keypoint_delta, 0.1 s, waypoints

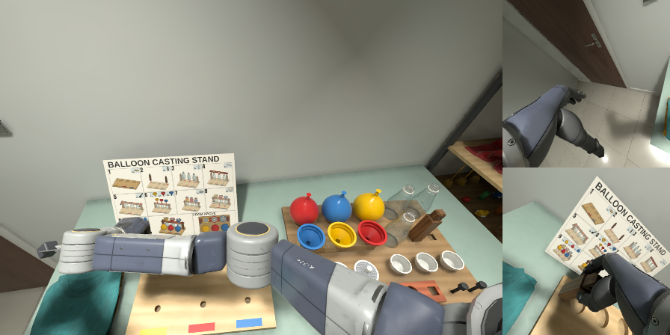R -322 591 286, 0 100 -2, -9 2 100, 26, tips 15 25 124, 24 66 125, 6 66 125, -10 42 56, -22 42 51. L -691 302 -44, 1 100 0, 87 0 -49, 96, tips 15 12 123, 21 -106 124, 4 -106 125, -13 -107 122, -28 -104 102. Base. Camera 1546, 0 70 71, 100 0 0

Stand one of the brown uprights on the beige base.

R500511497498500519500499490t504533488i498484495m499484493r500499500l501499501 L501500500500499500500499500 B500500500
